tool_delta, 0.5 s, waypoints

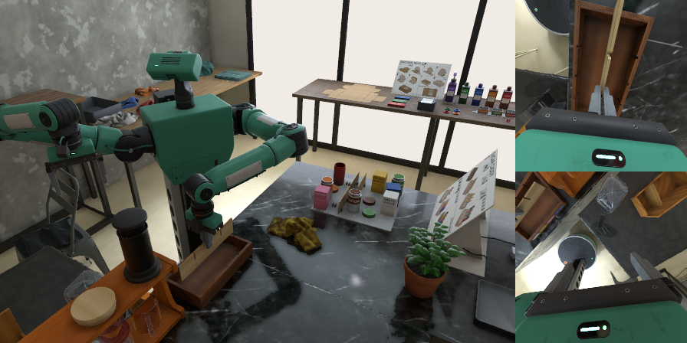R -512 508 859, 0 100 0, -87 0 -49, 110. L -181 747 872, 1 100 1, 85 0 -53, 3. Base. Camera 863, -1 49 87, 100 3 0

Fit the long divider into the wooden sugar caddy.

R500500500500500500500 L499504518500500500497 B500500500
